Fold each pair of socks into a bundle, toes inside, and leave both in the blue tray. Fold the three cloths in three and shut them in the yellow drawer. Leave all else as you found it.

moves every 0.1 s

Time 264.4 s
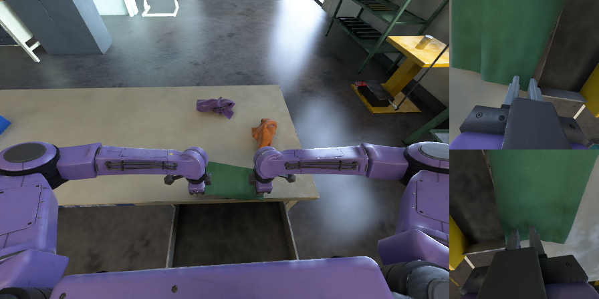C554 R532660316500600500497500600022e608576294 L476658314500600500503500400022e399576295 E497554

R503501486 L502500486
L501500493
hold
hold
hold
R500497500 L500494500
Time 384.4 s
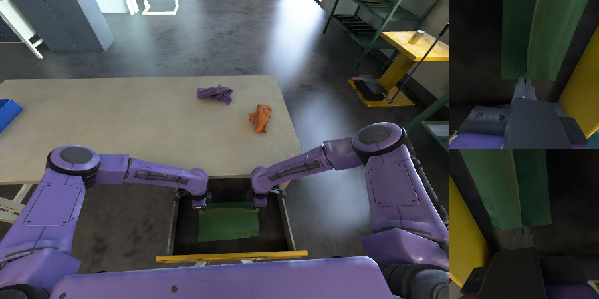C554 R534691306501598478497522598002e588576307 L475691305501598478503478402002e411586299 E497554

R500513510 L500513510
R500508506
R500504503 L500504503
hold
hold
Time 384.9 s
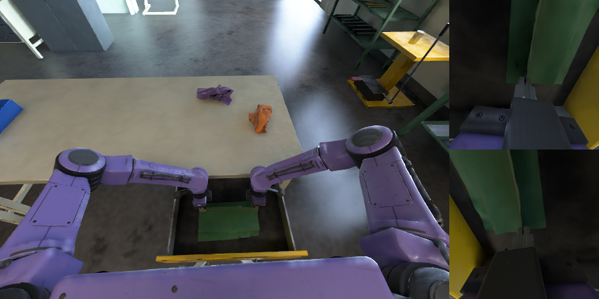C554 R534696309501598479497521598002e586578307 L475695308501598479503479402002e413588299 E497554

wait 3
R500500500
hold
R500498499 L500497499
R500493497 L500493497
R500486494 L500486494e493492499
R500478491 L500479491e491489499
R500473488500500501500 L500473489
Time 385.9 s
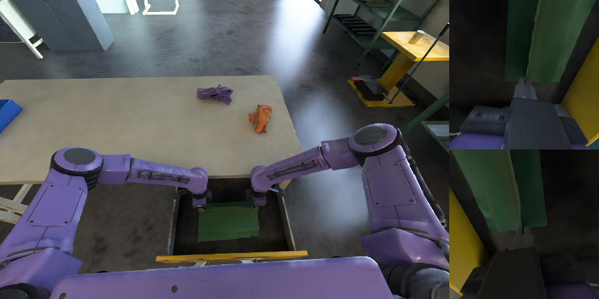C554 R534693308501598479497521598002e587576307 L475693306501598479503479402002e411586299 E497554

R500470487e513479496 L500470487
R500469486e514479494 L500469486500501500500e492486499
R501468486500500500500e513478494 L500468486e490479499
R500468486501500500500e512477494 L501468486501501500500e491478499
R501468486e511477493 L500468485502500501500e492476499
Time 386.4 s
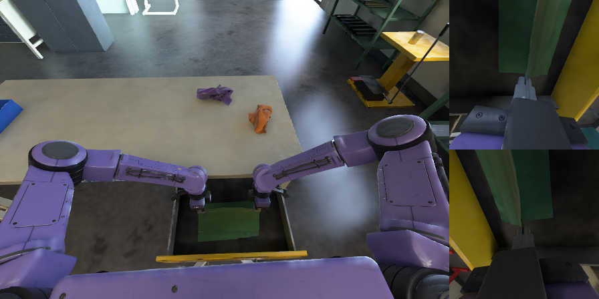C554 R534682304500598480497520598002e592567305 L475682302501598480502480402002e407579298 E497554

R500468486502500500500e510476493 L501468485
R501468487e510477492 L501468486
R500468489e509477492 L500468490501500500500
R501468492501500500500e511478490 L500468493501500500500
R500467496e510478490 L500467497502500500500
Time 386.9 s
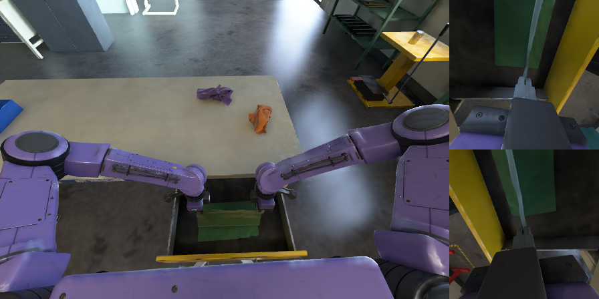C554 R534669299500598482498518598002e596558302 L475669297500598482502482402002e404571298 E497554

R500467499502500500500e510479489 L500467499
R500466502e509479489 L500467502
R500466504502500499500e508480489 L500467504501500500500
R500466505 L500466506501500500500
R500466506501500500500 L500466506502500500500
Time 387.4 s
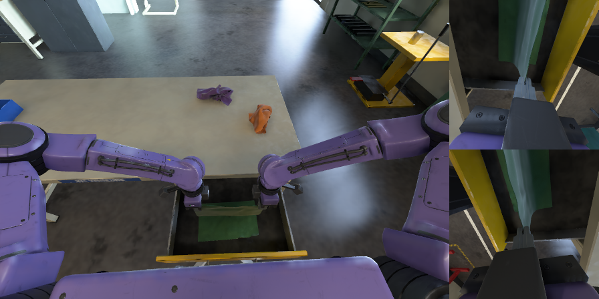C554 R534656299500599485498515599002e600550297 L475656298500599484502484401002e401562296 E497554

R500466505501500500500 L500466505
R500466505 L500466505
R500466504501500500500 L500466504e496481493
R500465503 L500466503e494483492
R499465503 L500466502e495483492
